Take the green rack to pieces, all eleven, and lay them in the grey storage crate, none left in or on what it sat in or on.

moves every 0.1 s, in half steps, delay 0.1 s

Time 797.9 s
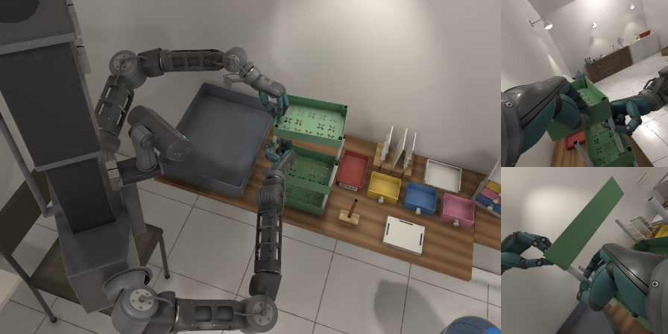C552 R538803512461505592592494540000t518535606i519555608m507545563r490543555e521824373 L536782522529590467413539530000t513460624i521447625m505449625r487451621e414768552

R504504510528500500500
R508504506517500494500
R513502499504500487500
R509500497501500493500
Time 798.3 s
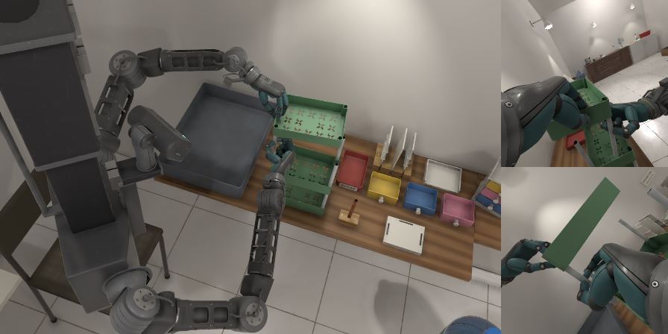C552 R539803514460490591591486539000t518535606i519555608m507545563r490543555e515834378 L535782522529590467413538530000t513460624i521447625m505449625r487451621e414768552

R499502501504500507500
R486506506506500517500 Lt504462479m500508496
R482504507506500520500
R494502503501500507500
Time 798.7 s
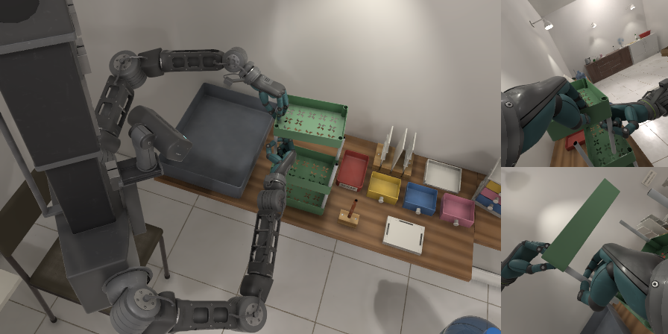C552 R539803514460487591591488539000t517535606i519555608m507545563r490543555e514836378 L536782522529590467413539530000t513460624i521447625m505448625r487451621e414768552

R507498499497500491500
R517500494494502483500
R517502494496502482500
R507504499499500493500
